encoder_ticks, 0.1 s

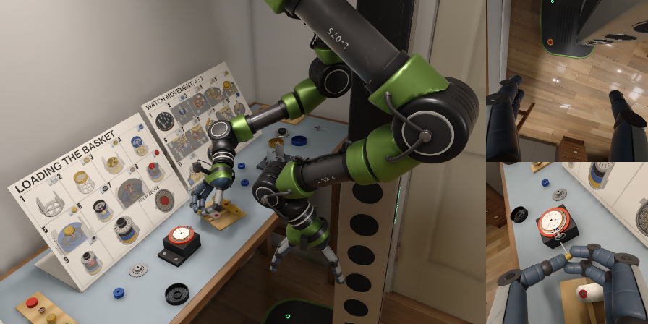R joints -33 -12 84 70 -73 29, 309 114 907, 25 66 -70, 82 -53 -20, 0, tips 0 -8 129, 12 12 131, -12 2 128. L joints -11 -60 119 9 -97 11, -16 222 914, 2 -1 -100, -100 -4 -2, 126, tips 0 75 145, 12 -74 147, -12 -74 147. Torso joints 823. Base. Camera -200 901 1649, 36 -77 -53, -92 -38 -7
1675,1914,3003,2840,1219,2382,0,0,-8,129,12,12,131,-12,2,128,1926,1365,3407,2146,942,2171,126,0,75,145,12,-74,147,-12,-74,147,823,0,0,2048

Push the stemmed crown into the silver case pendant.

1664,1924,2971,2855,1237,2368,0,0,-2,125,12,1,125,-12,2,127,1927,1365,3406,2145,942,2171,126,0,75,145,12,-74,147,-12,-74,147,823,0,0,2048
